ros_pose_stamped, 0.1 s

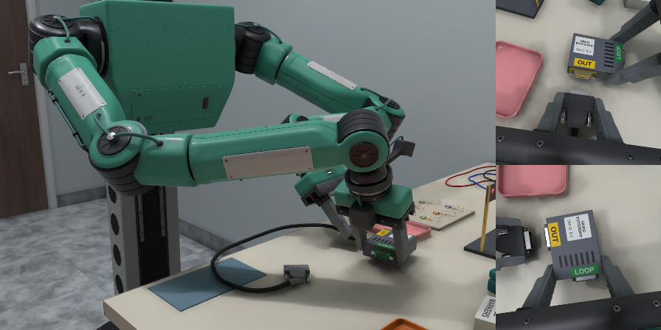R 691 82 34, -9 39 -92, 97 23 0, 59. L 599 114 34, 66 14 -74, 21 -98 0, 39. Camera 1163 -513 346, -80 56 -23, 57 82 -1
right_pose: {position: {x: 0.6905, y: 0.0823, z: 0.0338}, orientation: {x: -0.610, y: -0.766, z: -0.125, w: 0.161}}
right_gripper: {position: 0.0594}
left_pose: {position: {x: 0.5992, y: 0.1139, z: 0.0337}, orientation: {x: -0.926, y: -0.100, z: -0.361, w: 0.038}}
left_gripper: {position: 0.0390}

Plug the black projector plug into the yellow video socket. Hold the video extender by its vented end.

right_pose: {position: {x: 0.6906, y: 0.0822, z: 0.0341}, orientation: {x: -0.610, y: -0.766, z: -0.125, w: 0.162}}
right_gripper: {position: 0.0494}
left_pose: {position: {x: 0.5992, y: 0.1138, z: 0.0339}, orientation: {x: -0.926, y: -0.100, z: -0.361, w: 0.038}}
left_gripper: {position: 0.0294}
